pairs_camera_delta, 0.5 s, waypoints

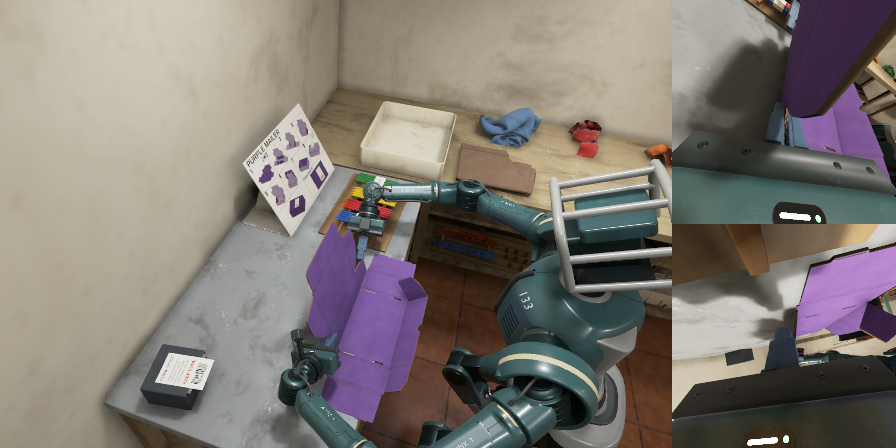R 77 100 1325, -20 97 -17, 97 16 -20, 0. L -10 298 1108, 40 -28 87, 91 1 -41, 3. Base. Camera 1803, 3 -73 -69

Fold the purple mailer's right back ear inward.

R: position x=-19 y=+19 z=-8 rotation rx=-0.5 ry=+0.3 rz=+1.3 grip=+1 | L: position x=+0 y=+1 z=+1 rotation rx=-0.2 ry=-0.3 rz=+0.1 grip=-3 | base forward=+0 left=+0 turn_left=+0.0
